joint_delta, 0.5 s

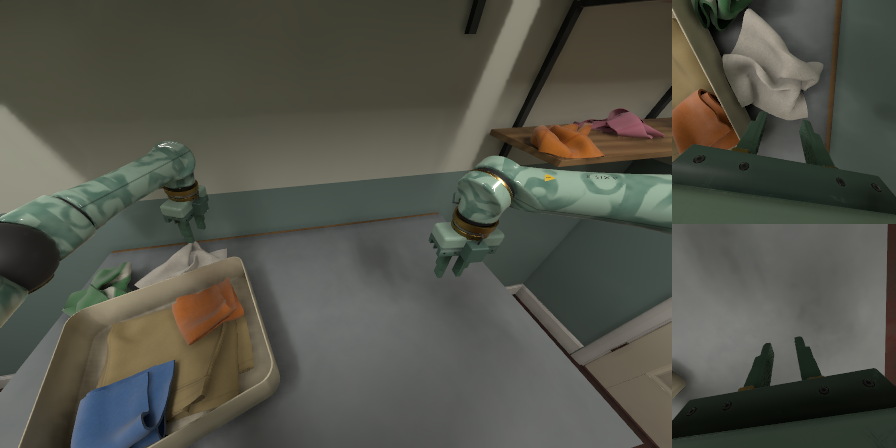R joints 109 50 -108 109 -115 95 24, 462 -243 167, 0 0 -100, 8 -100 0, 30. L joints 87 37 -77 53 108 -115 -41, 614 389 142, -1 17 -99, 100 -7 -2, 46. Torso joints 331. Base. Head 0 40. Camera 154 0 557, 77 0 -64, 0 -100 0

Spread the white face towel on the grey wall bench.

R501500500501500501500500 L479465481463404605267500 T499 B500500500
